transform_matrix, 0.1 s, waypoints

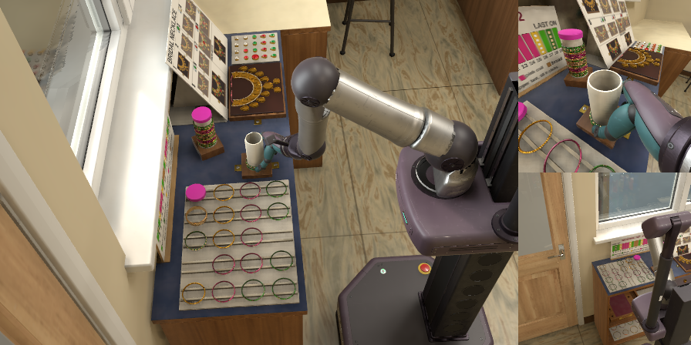R 510 -254 39, 58 7 -81, 21 -97 7, 55, tips 16 11 124, 23 80 126, 6 83 126, -10 41 62, -22 39 56. Base. Camera 451 798 1297, 3 -62 -78, -100 3 -6
matrix: 0.790 0.212 0.576 0.510 0.213 -0.975 0.067 -0.254 0.575 0.070 -0.815 0.039; gripper: 0.055; thumb: 0.016 0.011 0.124; index: 0.023 0.080 0.126; middle: 0.006 0.083 0.126; ring: -0.010 0.041 0.062; little: -0.022 0.039 0.056
base: 0.000 0.000 0.000

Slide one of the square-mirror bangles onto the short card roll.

matrix: 0.790 0.212 0.575 0.510 0.213 -0.975 0.066 -0.254 0.575 0.070 -0.815 0.037; gripper: 0.065; thumb: 0.016 0.007 0.124; index: 0.023 0.087 0.126; middle: 0.006 0.087 0.126; ring: -0.010 0.041 0.063; little: -0.021 0.039 0.057
